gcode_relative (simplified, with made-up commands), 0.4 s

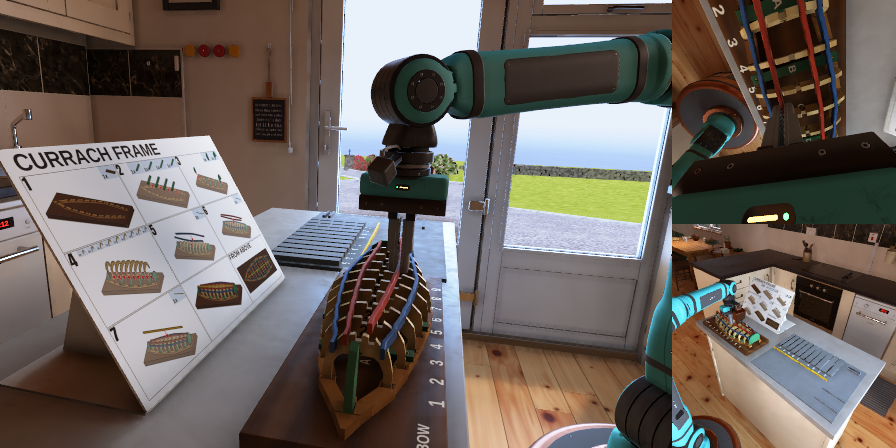R 577 231 117, 0 0 -100, 100 -9 0, 4. Camera 573 828 309, 15 -96 -23, -99 -16 3

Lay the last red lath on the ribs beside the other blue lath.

G91 G1 X-0.6 Y-0.9 Z-3.3 A-0.1 B0.1 C0.5 S0.0
